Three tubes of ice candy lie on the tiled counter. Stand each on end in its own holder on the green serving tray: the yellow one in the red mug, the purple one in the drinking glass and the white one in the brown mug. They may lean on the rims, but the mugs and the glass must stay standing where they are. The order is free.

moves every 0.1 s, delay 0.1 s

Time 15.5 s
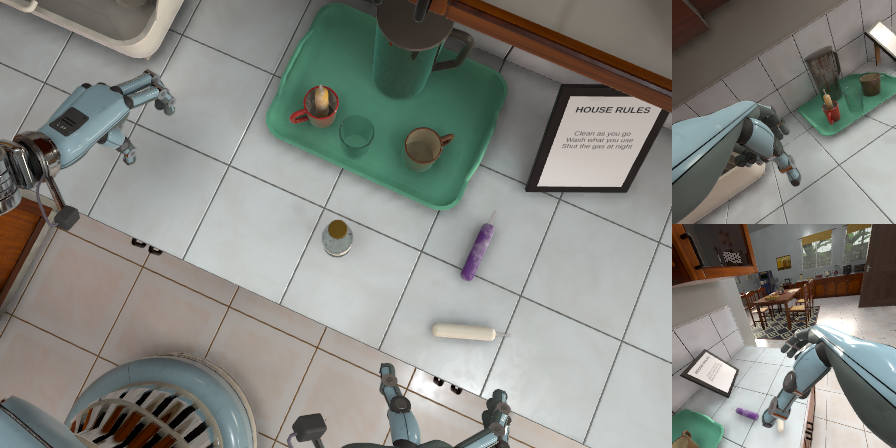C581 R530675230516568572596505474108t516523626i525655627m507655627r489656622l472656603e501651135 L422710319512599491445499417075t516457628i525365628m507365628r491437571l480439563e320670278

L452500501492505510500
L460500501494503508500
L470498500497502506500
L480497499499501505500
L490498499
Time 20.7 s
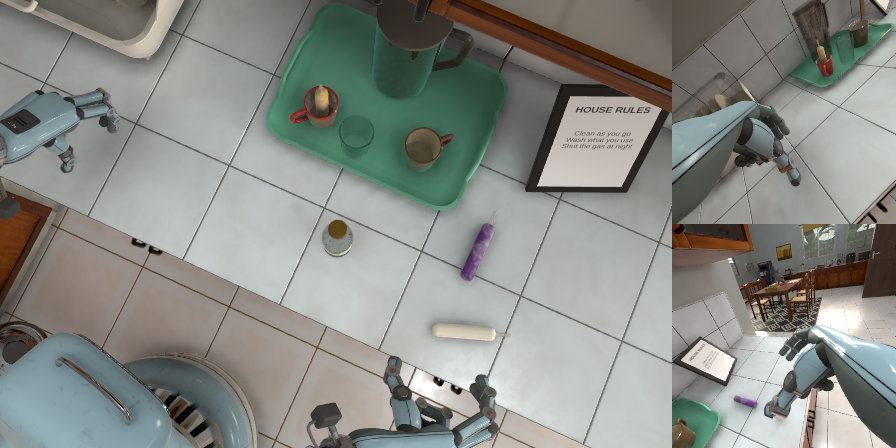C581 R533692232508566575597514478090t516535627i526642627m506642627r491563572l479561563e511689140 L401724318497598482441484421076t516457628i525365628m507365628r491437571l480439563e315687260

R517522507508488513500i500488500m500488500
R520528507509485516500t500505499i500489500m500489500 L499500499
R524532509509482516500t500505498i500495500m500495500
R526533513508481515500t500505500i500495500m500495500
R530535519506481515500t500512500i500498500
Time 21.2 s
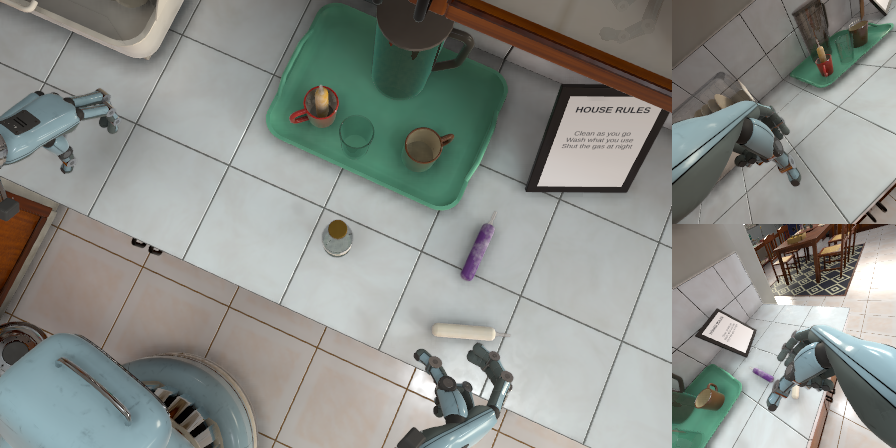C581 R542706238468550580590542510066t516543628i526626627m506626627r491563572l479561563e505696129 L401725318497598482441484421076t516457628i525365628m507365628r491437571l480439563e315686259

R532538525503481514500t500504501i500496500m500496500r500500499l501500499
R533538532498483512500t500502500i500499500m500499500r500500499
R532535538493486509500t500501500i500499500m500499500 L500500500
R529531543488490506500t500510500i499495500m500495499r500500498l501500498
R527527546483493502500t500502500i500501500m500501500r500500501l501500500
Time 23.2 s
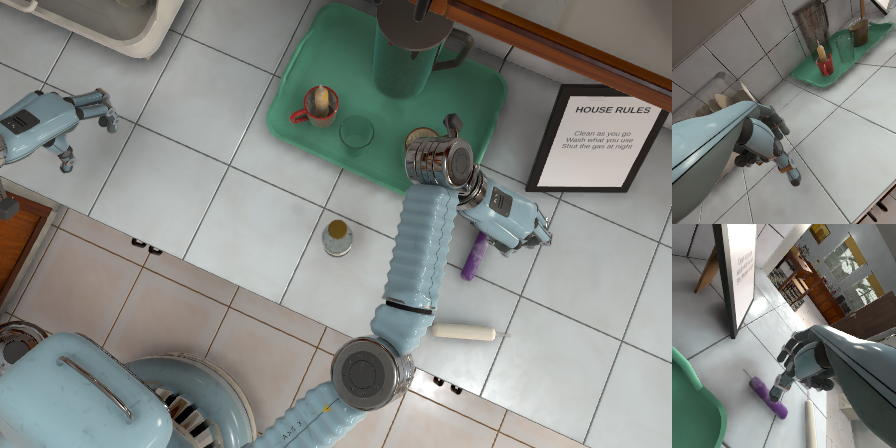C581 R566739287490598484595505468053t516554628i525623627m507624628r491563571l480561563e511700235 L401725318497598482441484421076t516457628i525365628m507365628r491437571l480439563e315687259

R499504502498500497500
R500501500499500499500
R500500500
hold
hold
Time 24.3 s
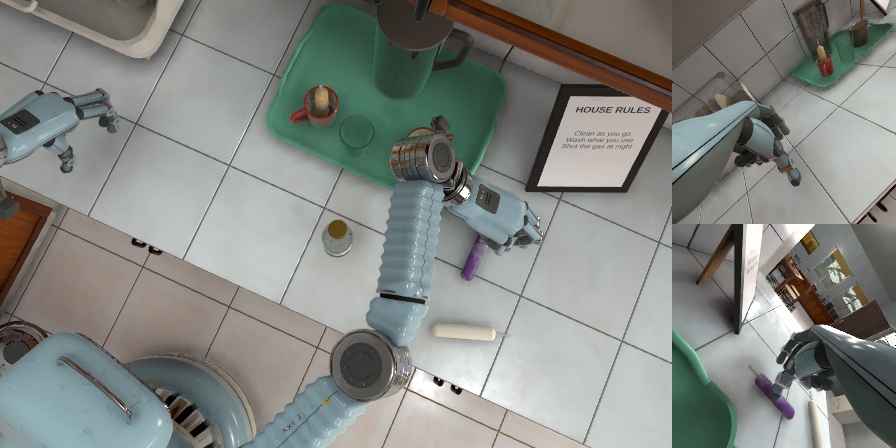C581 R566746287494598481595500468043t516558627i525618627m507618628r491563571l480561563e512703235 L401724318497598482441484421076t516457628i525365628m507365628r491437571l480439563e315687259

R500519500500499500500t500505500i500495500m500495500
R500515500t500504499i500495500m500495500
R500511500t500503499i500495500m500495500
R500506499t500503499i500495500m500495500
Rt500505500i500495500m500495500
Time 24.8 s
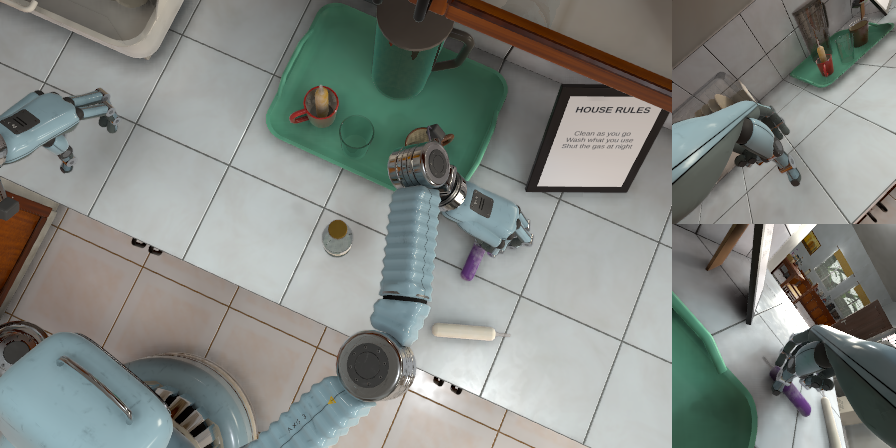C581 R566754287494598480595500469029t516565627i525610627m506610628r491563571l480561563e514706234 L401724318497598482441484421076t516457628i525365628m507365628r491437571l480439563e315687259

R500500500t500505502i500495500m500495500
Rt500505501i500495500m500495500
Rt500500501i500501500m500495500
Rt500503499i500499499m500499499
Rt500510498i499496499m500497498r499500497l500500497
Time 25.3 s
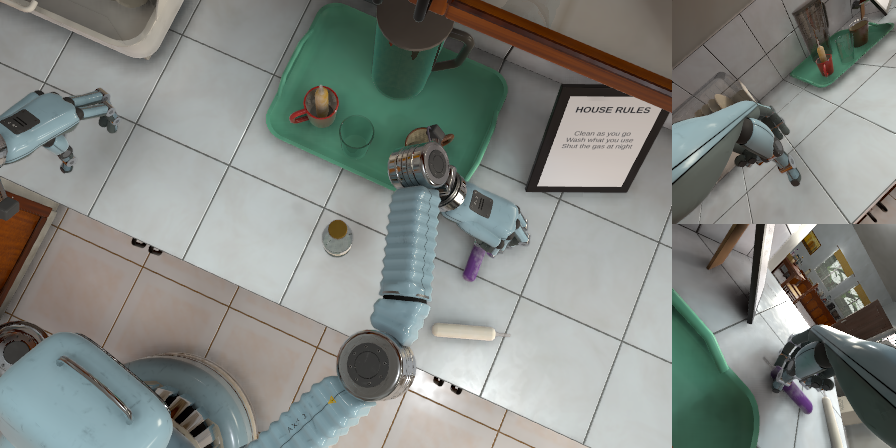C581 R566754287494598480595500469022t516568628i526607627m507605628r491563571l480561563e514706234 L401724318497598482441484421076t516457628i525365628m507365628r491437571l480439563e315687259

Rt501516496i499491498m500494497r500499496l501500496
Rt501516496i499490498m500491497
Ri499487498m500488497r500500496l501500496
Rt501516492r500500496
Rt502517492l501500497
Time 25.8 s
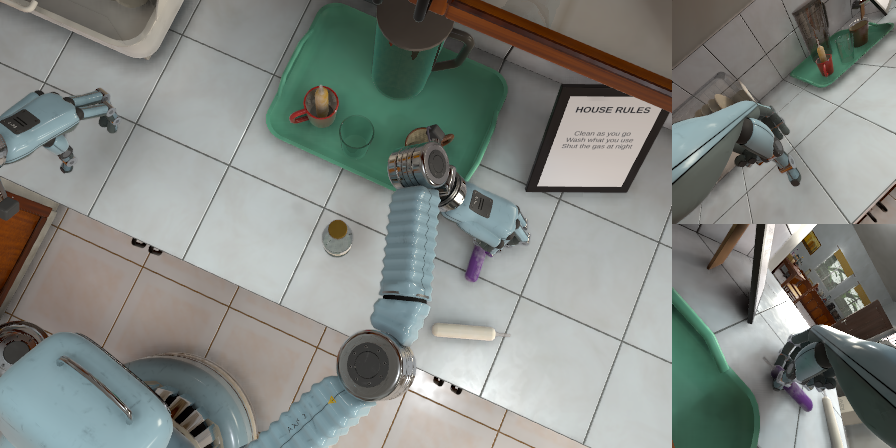C581 R566754287494598480595500469018t516570628i526604627m507604627r491562566l479561557e514706234 L401724318497598482441484421076t516457628i525365628m507365628r491437571l480439563e315687259

R500499499i498490498r499500496l500500497
hold
Rr499500496l500500497
Rl501501497
R500499499
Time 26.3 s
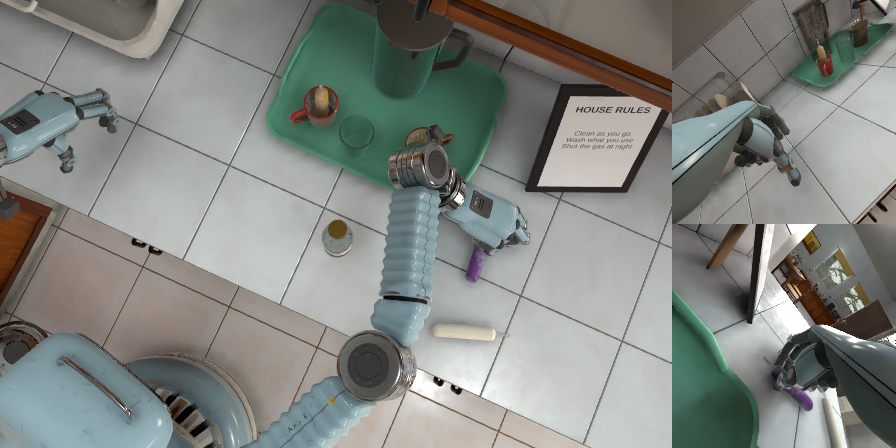C581 R566754287494598480595500469018t515570627i526604627m508604627r491562561l479561553e514706234 L401724318497598482441484421076t516457628i525365628m507365628r491437571l480439563e315687259

Rt503517493r500502498l500501498
R499495500
R499489500
R498477501504500498500r499502499
R496462503508499496500
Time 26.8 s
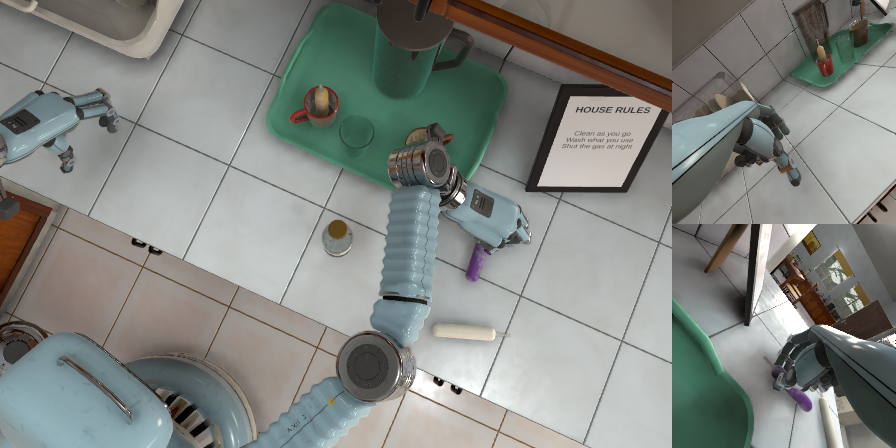C581 R566749288495598483595500469018t516570627i526604627m508604627r491563559l478562551e514703233 L401725318497598482441484421076t516457628i525365628m507365628r491437571l480439563e315687259

R492452505513498493500 L500499499
R489450508518497490500
R486452510521496489500
R484455511522495489500
R481457512522494490500
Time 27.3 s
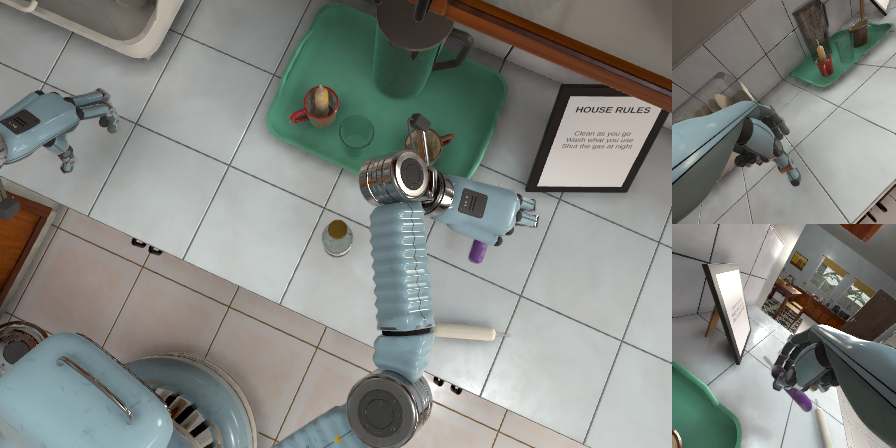C581 R560722294513597518596491474018t516570627i526604627m508604627r490564558l478562551e517691221 L401724318497598482441484421076t516457628i525365628m507365628r491437571l480439563e315687260

R478458514522493490500
R474460515523492491500
R471464516523492492500
R468468515523493493500t504517494l501500499
R465474514524494494500
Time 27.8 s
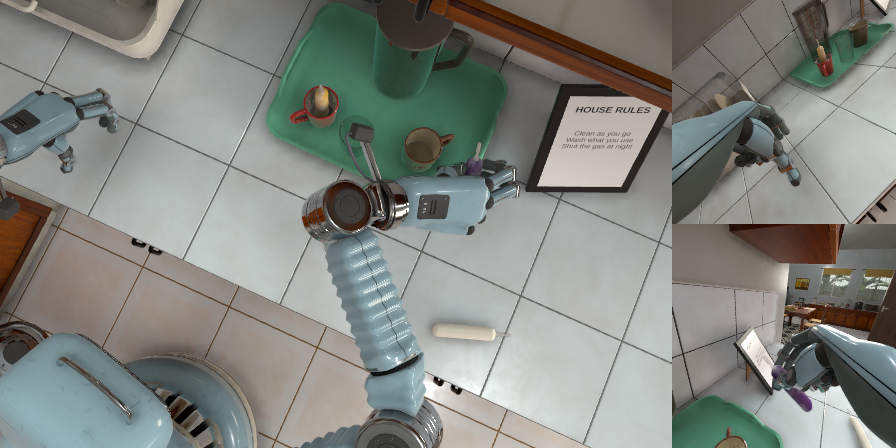C581 R545700304523576560597484483018t516570627i526604627m508604627r490564558l478562551e519686213 L401724318497598482441484421076t516457628i525365628m507365628r491437571l480439563e315687259

R463482513524496494500
R462490512524499495500
R458499516523503496500e486500526
R454508522520506498500e470491540
R455516526515508498500e457487547
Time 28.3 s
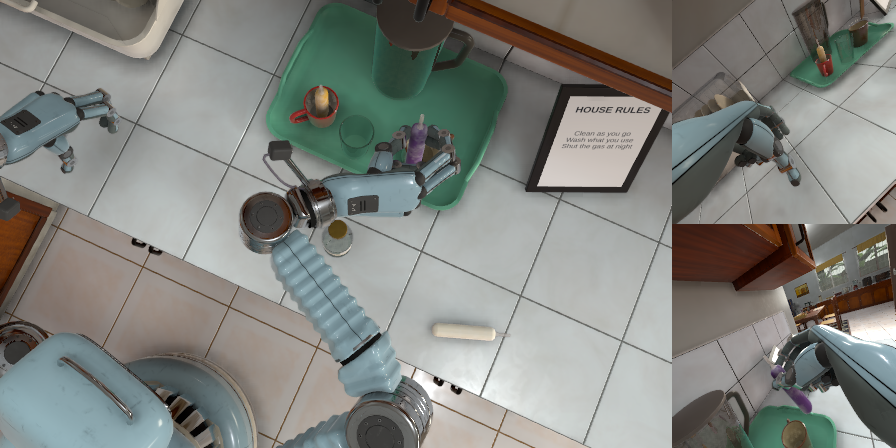C581 R523695315530541586595485474018t517570627i526604627m508604627r490564558l478563551e512685224 L401724318497598482441484421076t516457628i525365628m507365628r491437571l480439563e315687259

R462520524511509499500e453489544
R472521520508508500500e460498536
R480516515505505500500e472504525
R488512510e483503514
R494506505500500500500e491499505
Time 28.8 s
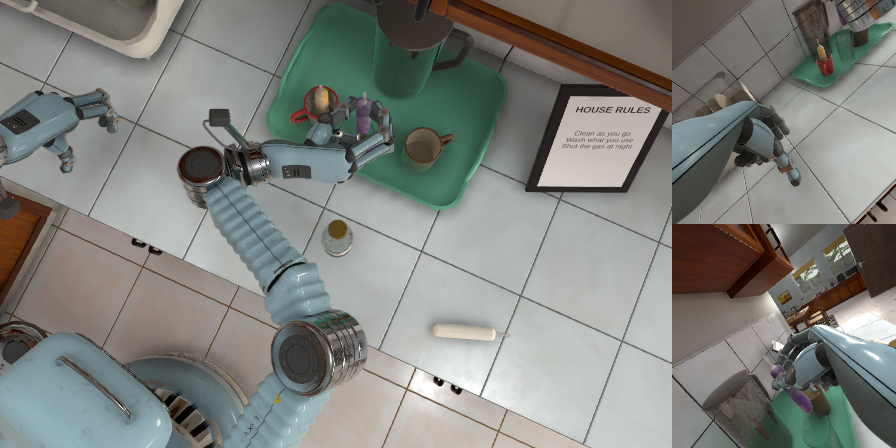C581 R509704325541529587591487461018t517570627i526604627m508604627r490564558l478563551e493684242 L401725318497598482441484421076t516457628i525365628m507365628r491437571l480439563e315687260

Re495496501
R500500500
hold
R500501500
hold
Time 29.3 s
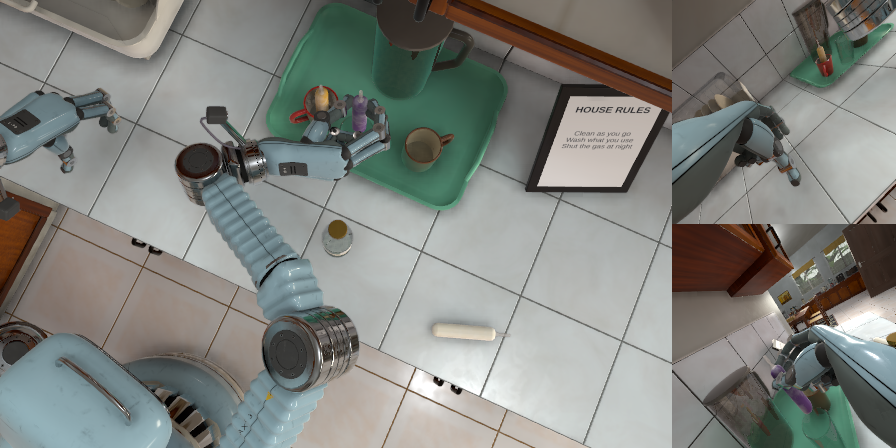C581 R508705326541529587591487461018t517570627i526604627m508604627r490564558l478563551e492683242 L401725318497598482441484421076t516457628i525365628m507365628r491437571l480439563e315687259

hold
hold
R498503499501500499500
R495508498503500499500
R494517498503500498500e494504506
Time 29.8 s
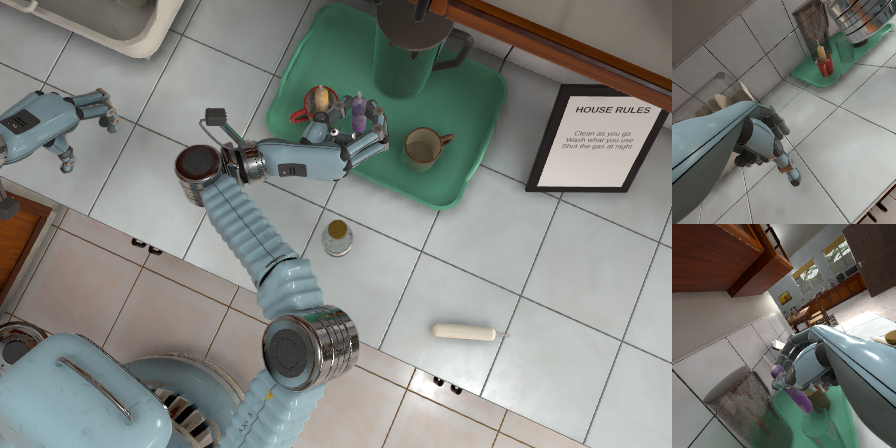C581 R507706326541527587591487461018t517570627i526604627m508604627r490564558l478563551e492684242 L401724318497598482441484421076t516457628i525365628m507365628r491437571l480439563e315687259

R495525498503500498500e492504507
R497529499e489504509
R498530499501500499500e491507509
R499530499
R500528499
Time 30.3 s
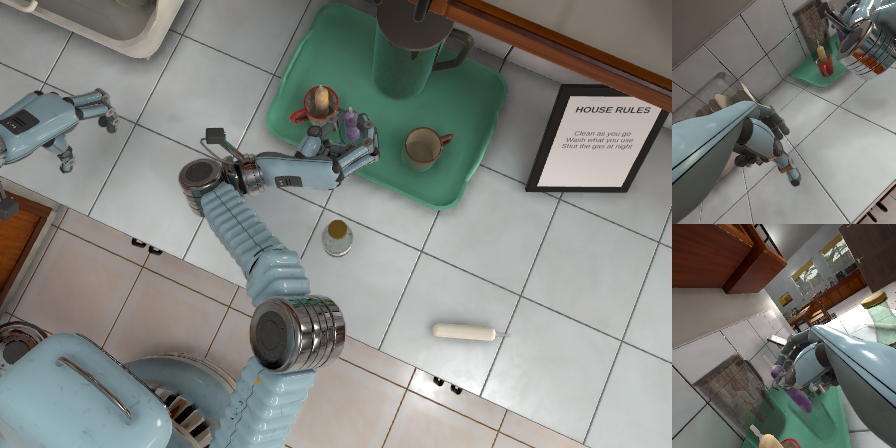C581 R505723325541523588591486461018t517570627i526604627m508604627r490564558l478563551e488688247 L401725318497598482441484421076t516457628i525365628m507365628r491437571l480439563e315687259

R500520499
R500514499e496504504
R500508500e493499503
Re493496502
R500500499
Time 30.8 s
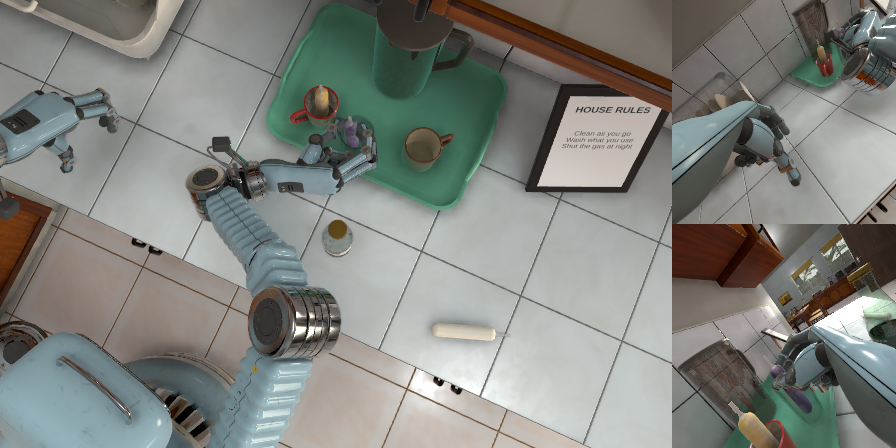C581 R505730325541523588591486461018t517570627i526604627m508604627r490564558l478563551e485690249 L401724318497598482441484421076t516457628i525365628m507365628r491437571l480439563e315687259

hold
hold
hold
Rt501509498i499494499m499495499
Rt501500500i500499500m500499500l500500501
Rt500498500i500502500m500502500l500500501
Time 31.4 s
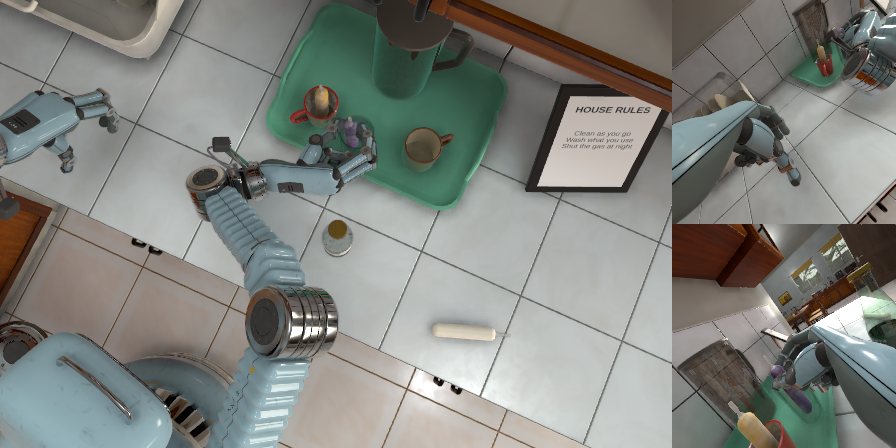C581 R505730325541523588591486461019t517569628i526605628m507604627r490564558l478563551e485690249 L401724318497598482441484421076t516457628i525365628m507365628r491437571l480439563e315687259

Rt500497501i500505500m500504500l501500500
Rt499492500i500511500m500511500r500500502l501500502
Rt499492498m500511500r500499506l502497505
Rt499497499i500505500m500507500r500499505l501499504
Rr500499508l502498505
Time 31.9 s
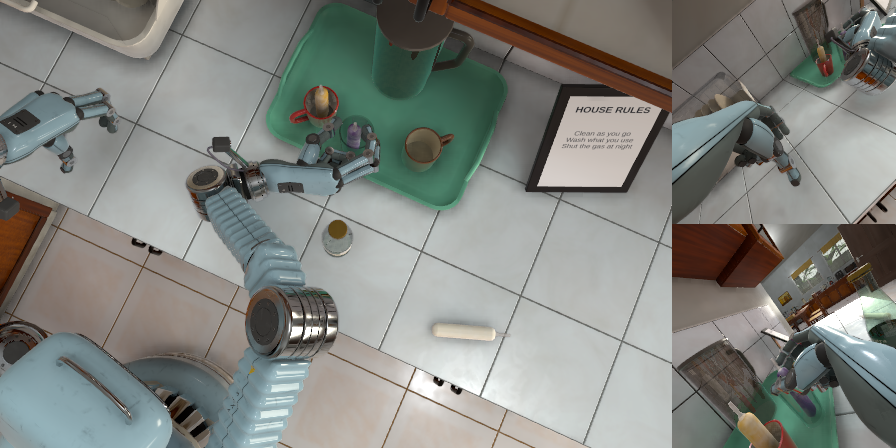C581 R505730325541523588591486461039t516560628i526615628m507615627r490563563l479561556e485690249 L401724318497598482441484421076t516457628i525365628m507365628r491437571l480439563e315687259

Rt500504499r500501505l502499504
Rm499499500r500501505l502499504
Rt500502499r500500503l501500502
Rr500500503l500500502
Rl500501502
Rr500500502
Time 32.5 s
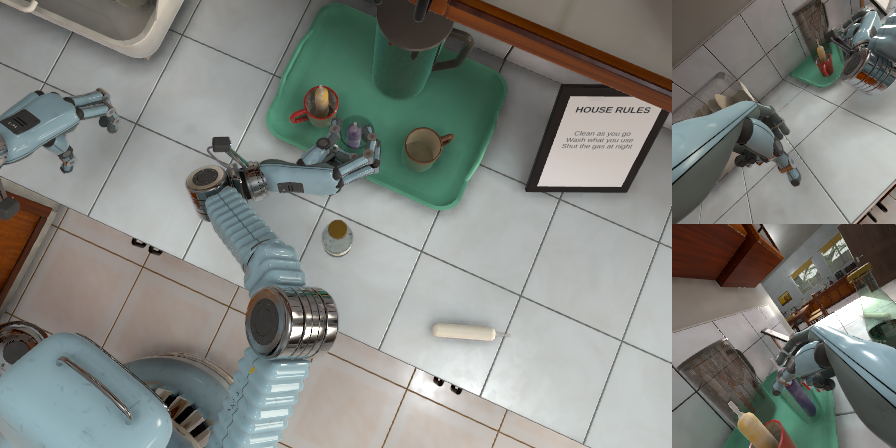C581 R505730325541523588591486461035t516563627i526615628m506615627r491564570l479560562e485690249 L401724318497598482441484421076t516457628i525365628m507365628r491437571l480439563e315687259

hold
hold
R500492498500498502500t500491501i499509500m500509500
R500484497499496505500
R504475499497492510500
R509467503496487514500t500497500
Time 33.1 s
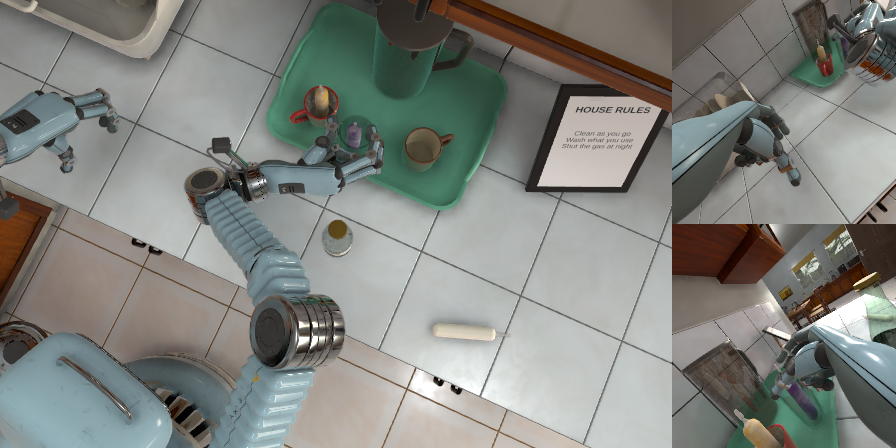C581 R506724325533528590594493468052t516555628i525623628m507623627r491563571l479561563e490683243 L401725318497598482441484421076t516457628i525365628m507365628r491437571l480439563e315687259

R513465504496483517500
R516467504497480517500e545491452
R518471502499478515500e550507451
R521476498501477513500e545511449
R522480494503476510500e540514446
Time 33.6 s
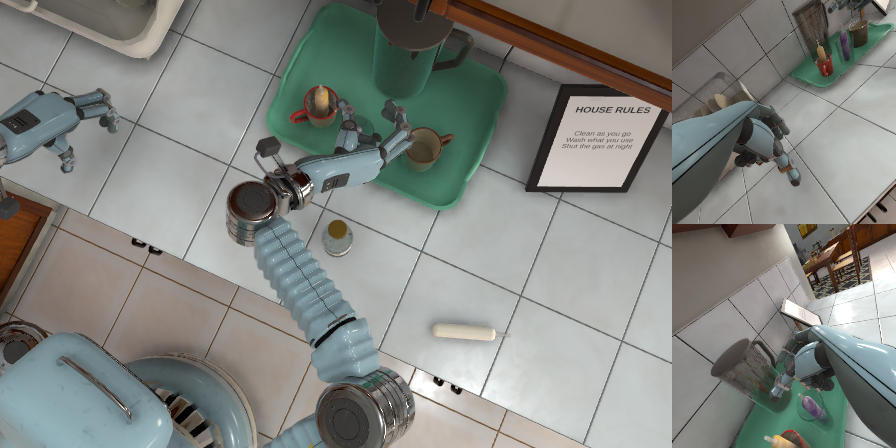C581 R513707327488535593598521505053t516554628i525624628m507623627r491563571l479561563e513679217 L401725318497598482441484421076t516457628i525365628m507365628r491437571l480439563e315687259

R522485490505475507500e535517443
R523492485508474504500
R523497480510475501500
R524503475512476497500
R524507470513478494500
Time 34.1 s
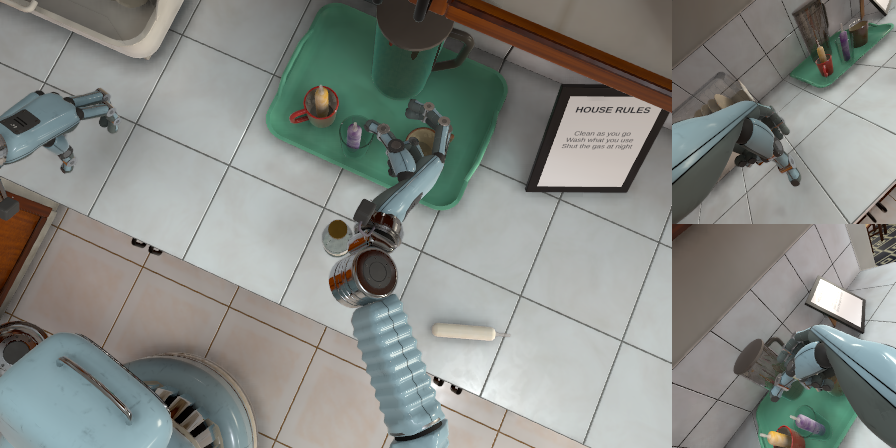C581 R523702317444520580583521552053t516554628i525624628m507623627r491563571l479561563e528691187 L401724318497598482441484421076t516457628i525365628m507365628r491437571l480439563e315687259

R523511467513482491500
R522512465513486489500
R517513469511490490500
R512511477507494492500
R509509483504496493500
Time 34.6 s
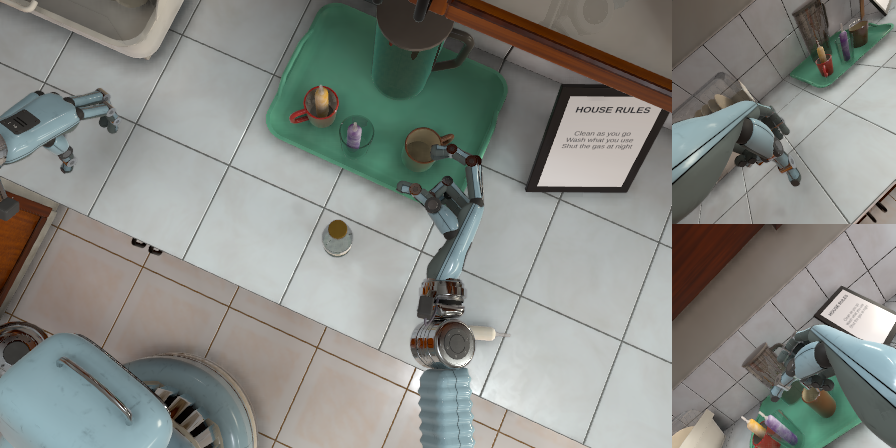C581 R532708300429517568568494573053t516554628i525624628m507623627r491563571l479561563e530705168 L401724318497598482441484421076t516457628i525365628m507365628r491437571l480439563e315687259

R507506484504497494500
R508506484504497494500
R508507484503497493500
R509507481504497492500e497505485
R513512470504497487500e493498481
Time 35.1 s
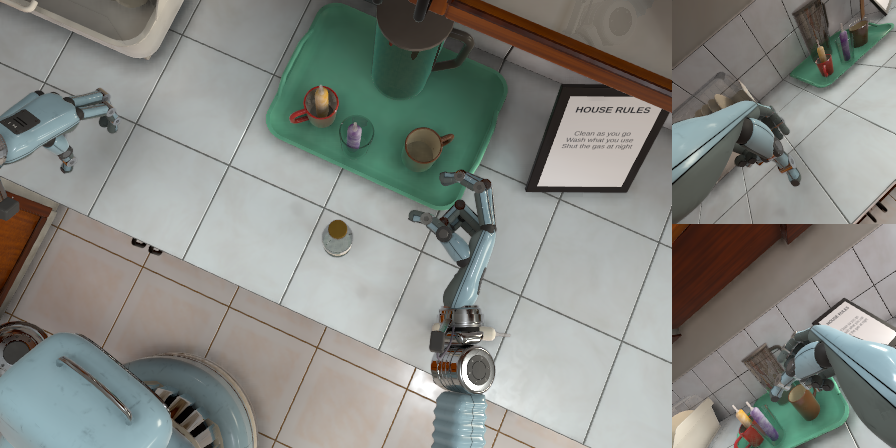C581 R537712291428522565562479576053t516554628i525624628m507623627r491563571l479561563e529710160 L401724318497598482441484421076t516457628i525365628m507365628r491437571l480439563e315687259

R517516461504496482500
R519516456503497478500
R520517453499498476500
R520517454494498475500
R520517457490498476500
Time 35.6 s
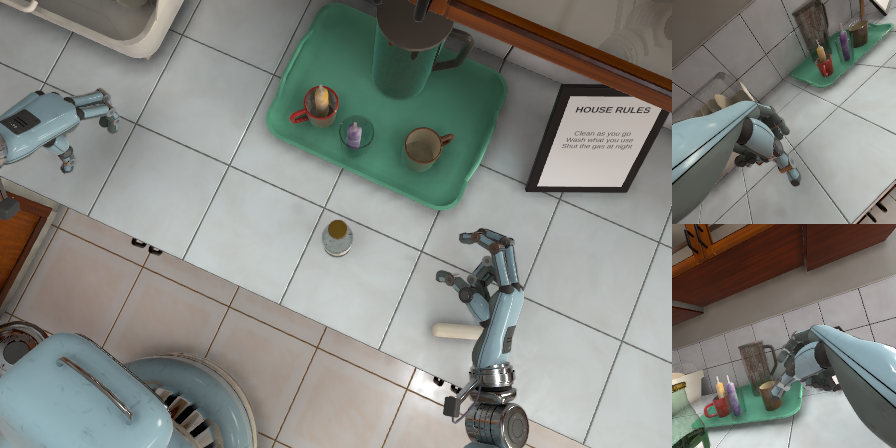C581 R548722267440551562544456578053t516554628i525624628m507623627r491563571l479561563e521696151 L401724318497598482441484421076t516457628i525365628m507365628r491437571l480439563e315687259

R519516462486499478500
R518514467482498480500
R518514472480497482500
R518516477478497485500e492477517
R516519483478496489500e495478527
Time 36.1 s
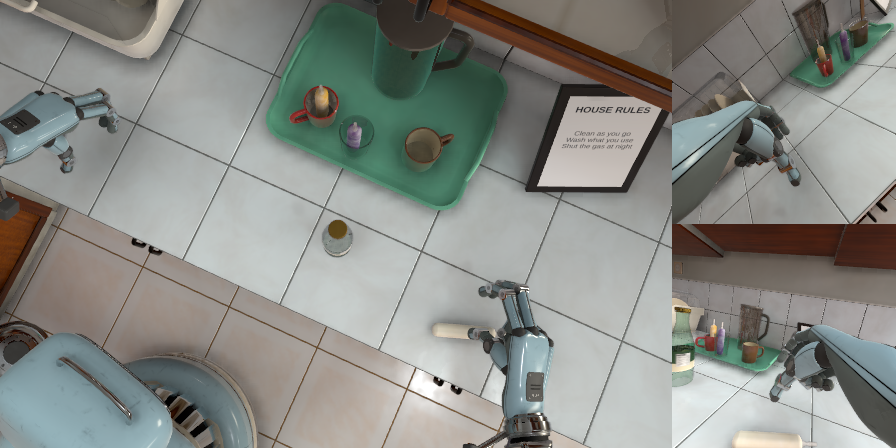C581 R559732249463586536525472592053t516554628i525624628m507623627r491563571l479561563e514683154 L401724318497598482441484421076t516457628i525365628m507365628r491437571l480439563e315687259

R513523487480495492500e500487530
R511526490485495495500e503496524
R507523494491496497500e505501518
R503515496496498498500e504502510
R501508498498499499500
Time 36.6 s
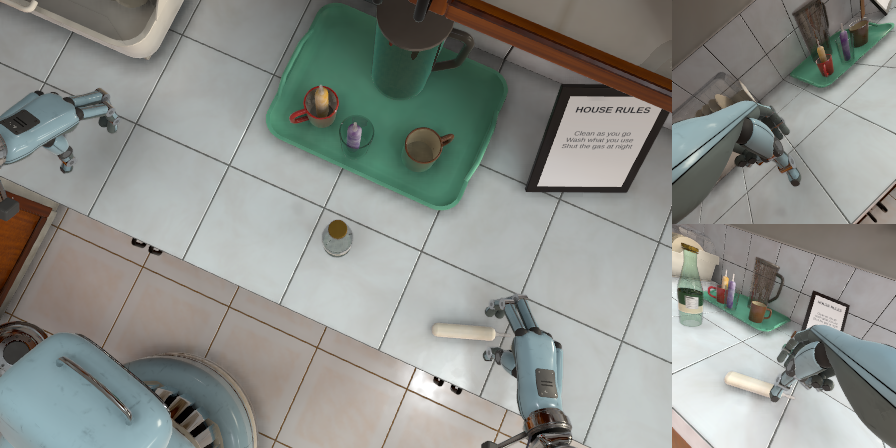C581 R564744243470595512515493599053t516554628i525624628m507623627r491563571l479561563e516680165 L401725318497598482441484421076t516457628i525365628m507365628r491437571l480439563e315687259

hold
hold
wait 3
R501503500t500505500i500495500m500495500
R501507500
R500513500m500495500e503503502
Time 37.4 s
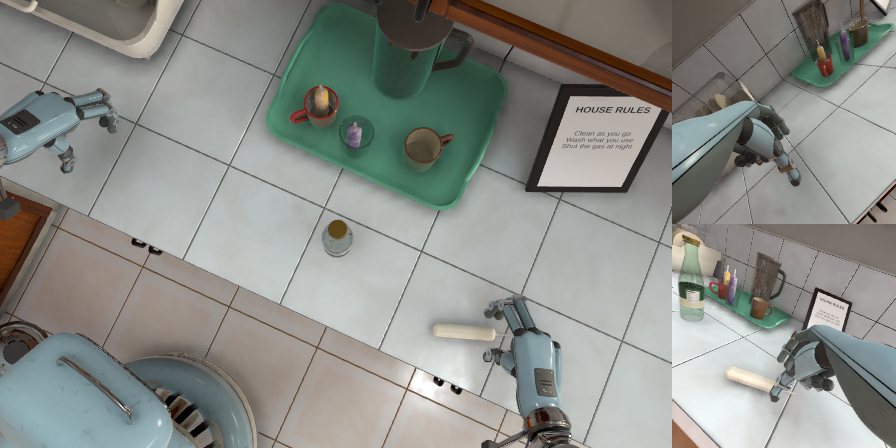C581 R565746243470595511515494599049t516556628i525622628m506621627r491563571l479561563e517682166 L401724318497598482441484421076t516457628i525365628m507365628r491437571l480439563e315687259

R500516500t500504499i500495500m500495500e503503504
R500514500i500495500m500495500e503504503
R500511500t500504499m500495500
R500506500t500505500i500495500m500495500
R500503499t500505499i500495500m500495500
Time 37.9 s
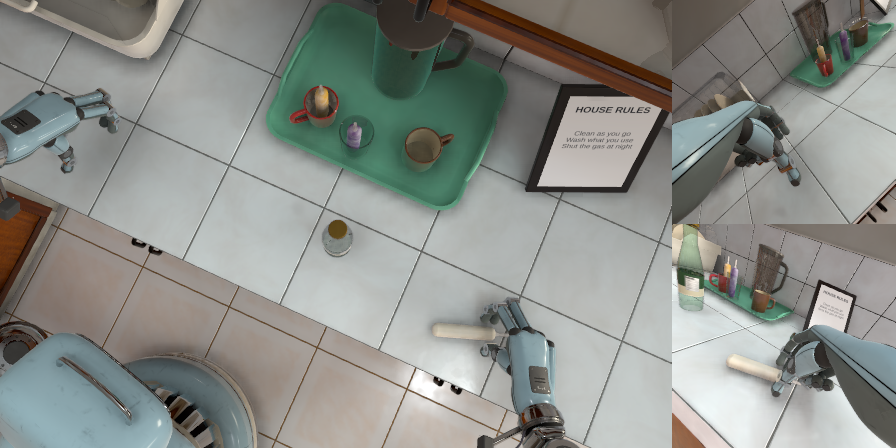C581 R565753243470595511515493599035t516563627i525615628m506614627r491563571l479561563e518684167 L401725318497598482441484421076t516457628i525365628m507365628r491437571l480439563e315687259

Rt500505500i500495500m500495500
R499500500t500504500i500495500m500495500
Rt500504502i500495500m500495500
Rt500506500i500495500m500495500
Rt500501500i500495500m500501500
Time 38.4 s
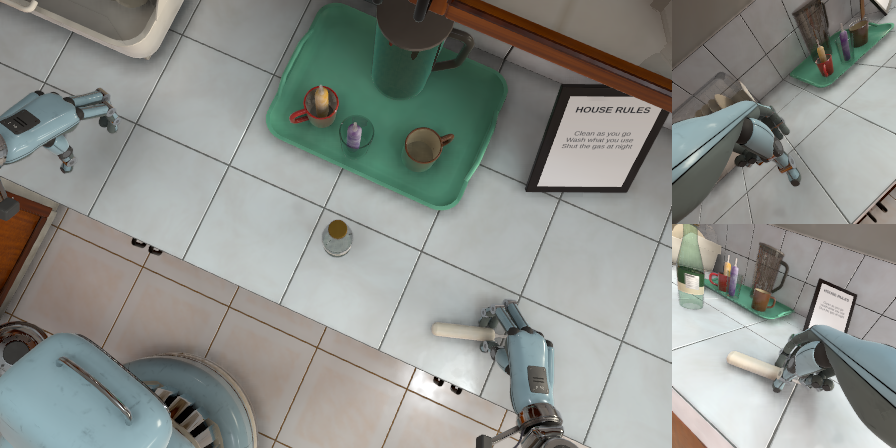C581 R565754243470595511515493599022t516569628i525607628m506607627r491563571l479561563e518684167 L401724318497598482441484421076t516457628i525365628m507365628r491437571l480439563e315687259

Rt500505498i500498499m500498499r500500499l501500499
Rt501511497i499495498m500494498r500500496l501500496
Rt501516496i499493497m500490497
Ri499492498r500500496l501500496
Rt501515496i499487498m499487497r499500496l501500497
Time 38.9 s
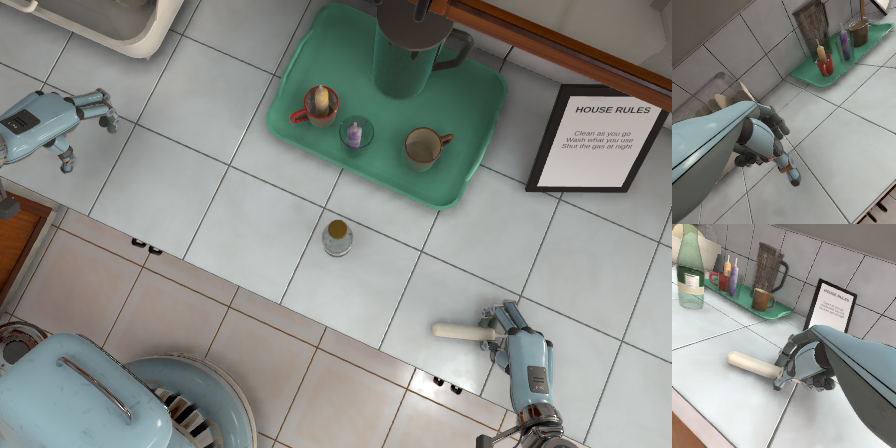C581 R565754243470595511515493599018t516572627i525606627m507607627r491563568l479561559e518684167 L401724318497598482441484421076t516457628i525365628m507365628r491437571l480439563e315687259

Rt501516493r499500496l501500497
Rr499500496l501500497
Ri498490497r500500496l500500497
hold
Rt502518493i498490498r500500496l500500497
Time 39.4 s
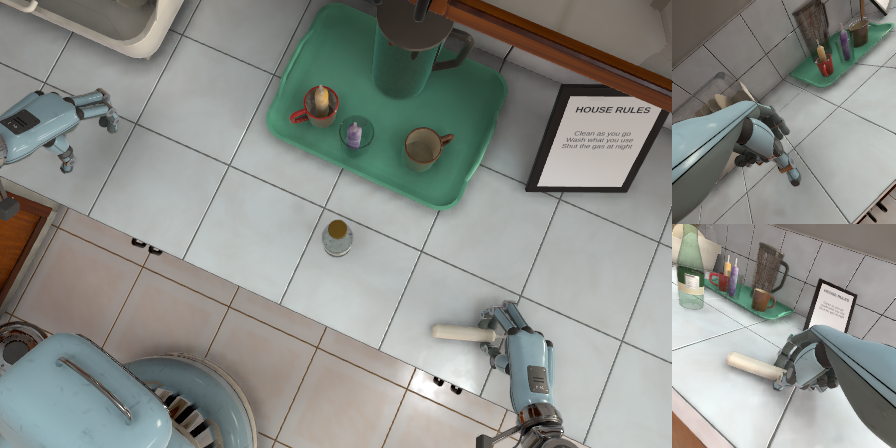C581 R565754243470595511515494599018t516570627i526604627m506605627r491562562l479561554e518684167 L401724318497598482441484421076t516457628i525365628m507365628r491437571l480439563e315687259

hold
R499497500500501497500
R498494500500501492500r499502498l500501498
R496488500501500486500
R493484501501501481500
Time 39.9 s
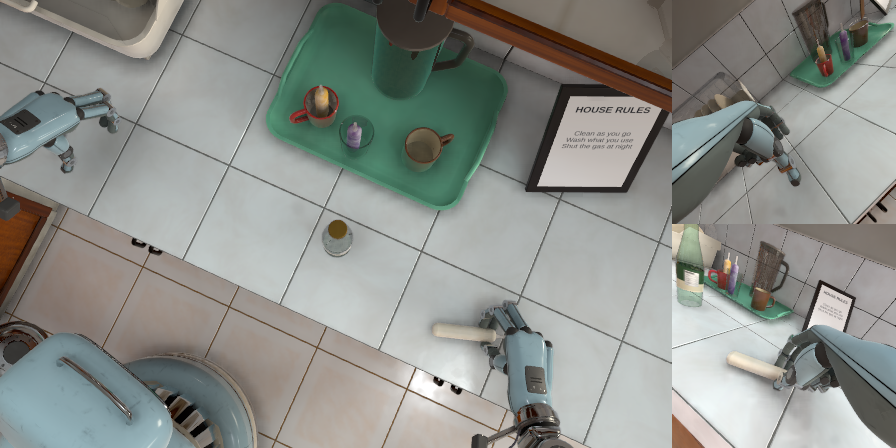C581 R564752243479597511515492598018t516571627i525605627m506605627r490563558l478562551e515679165 L401724318497598482441484421076t516457628i525365628m507365628r491437571l480439563e315687259

R490481501502502477500
R488479501504502476500
R487480503507501476500
R485482505508500477500
R485482508509497480500
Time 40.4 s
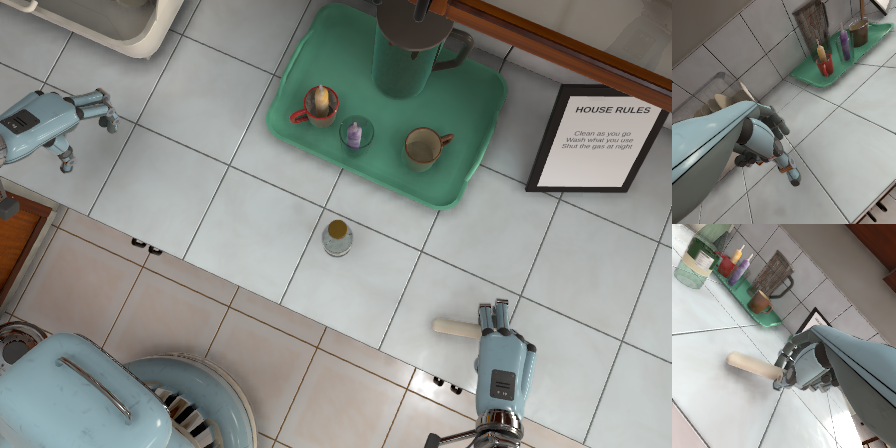C581 R561742245523595520512477597018t516571627i525605628m506605627r490564558l478562551e504676147 L401724318497598482441484421076t516457628i525365628m507365628r491437571l480439563e315687260

R486480511509495482500
R486479514509494484500
R484475519510493485500
R484472524511492484500
R485472528511490484500
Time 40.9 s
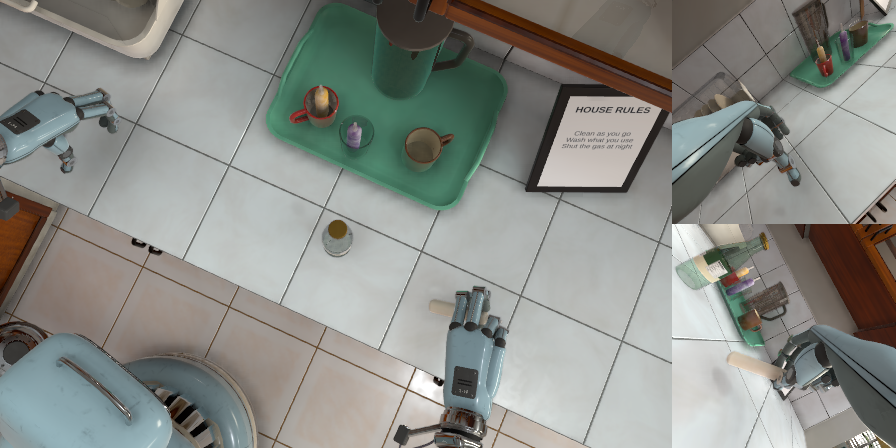C581 R554730254549578539492459591018t516571627i525605628m506605627r490564558l478562551e510696134 L401724318497598482441484421076t516457628i525365628m507365628r491437571l480439563e315687259

R485474530510489485500
R485475533509489485500
R485476538509486483500
R487478541507483482500
R489482541505482483500
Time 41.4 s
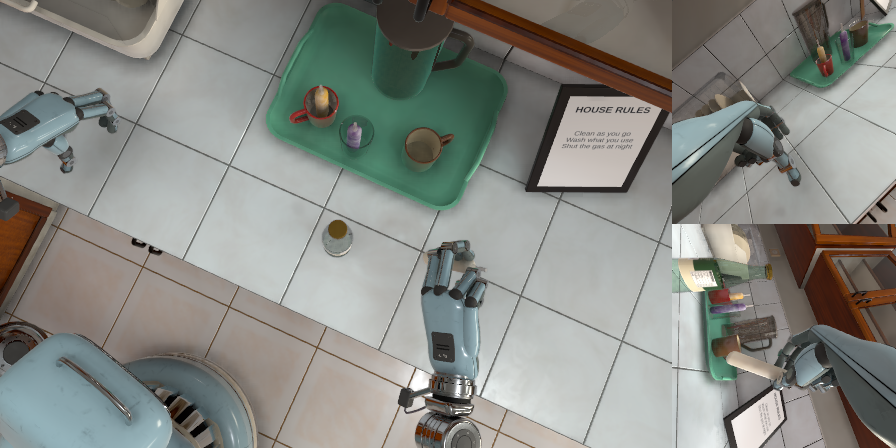C581 R546715274557552564458452577018t516571627i525605628m506605627r490564558l478562551e522705146 L401724318497598482441484421076t516457628i525365628m507365628r491437571l480439563e315687259

R490486540503481484500
R492489540500480484500
R493493541497480485500t503518493r500501500e511484555
R494496543495481486500e506481562
R495497544494483486500e500481566
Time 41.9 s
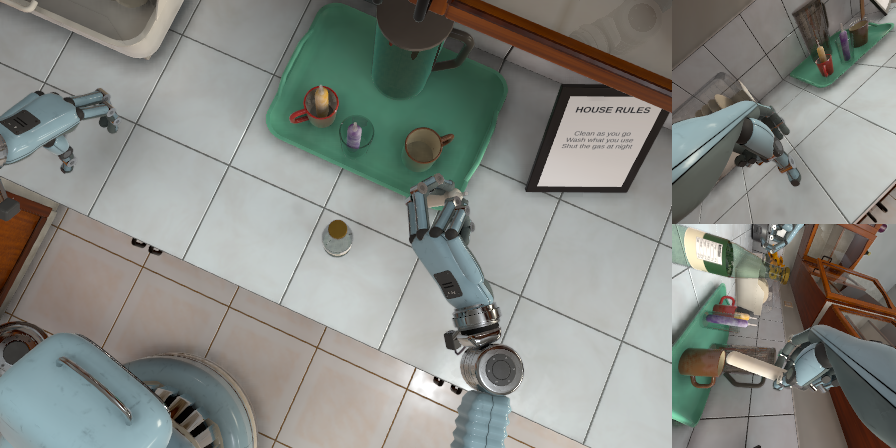C581 R540709298541537583420471552018t516571627i525605628m506605627r490564558l478562551e529697176 L401725318497598482441484421076t516457628i525365628m507365628r491437571l480439563e315687259

R495501544494486487500e494484567
R495502540495490490500e490489561
R496503532497495494500
R498503521499499497500
R500501511
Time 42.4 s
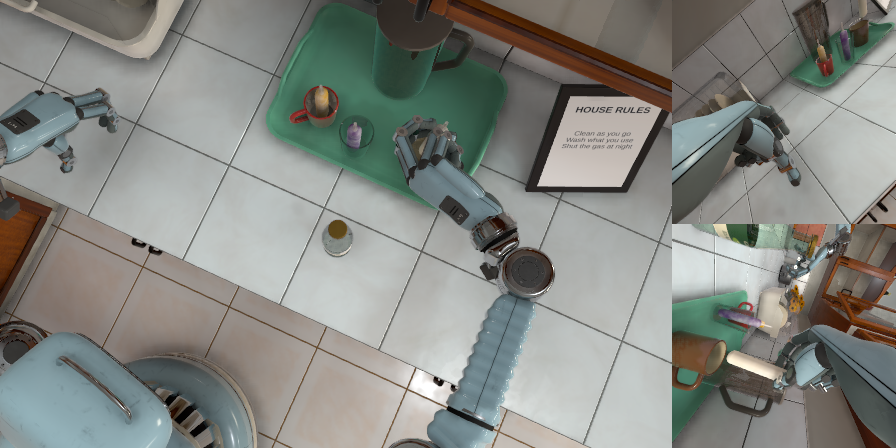C581 R537710320530538587407492536018t516571627i526605628m506605627r490565558l478562551e525693205 L401725318497598482441484421076t516457628i525365628m507365628r491437571l480439563e315687259

R500500504500501500500
R500499501
hold
hold
R499504499502500499500
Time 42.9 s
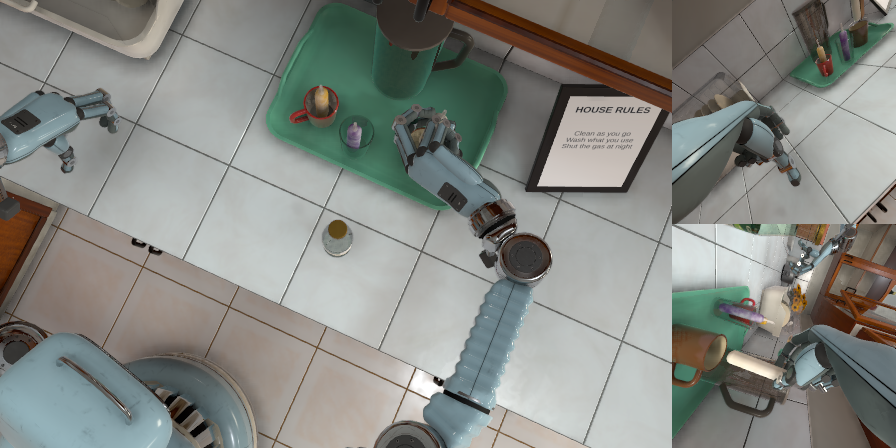C581 R537711322531538587407492536018t516571627i526605628m506605627r490565558l478562551e525693206 L401724318497598482441484421076t516457628i525365628m507365628r491437571l480439563e315687260

R498511498505500499500
R499521497505500499500
R499529498504500499500
R499532499
R500531499e503511500
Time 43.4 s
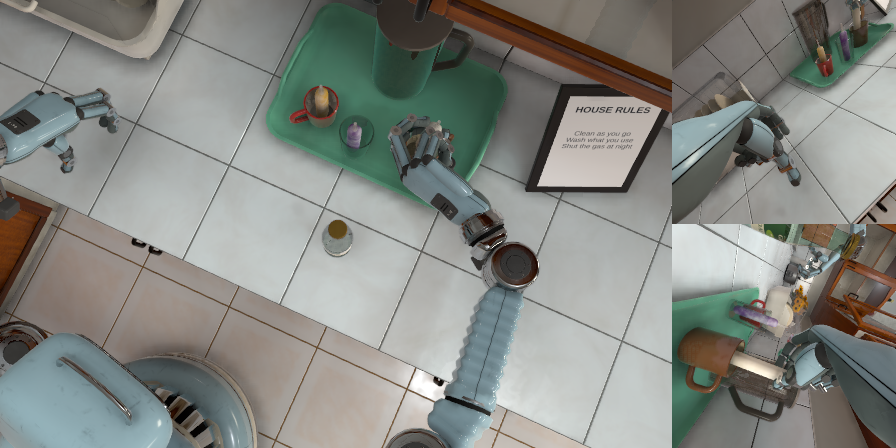C581 R537723321532532589407491536018t516571627i526605628m506605627r490565558l478562551e528700202 L401724318497598482441484421076t516457628i525365628m507365628r491437571l480439563e315687259

R499525499e502508502
R499517500e503512499
R500510499e503509500
R500505499e501504499
hold
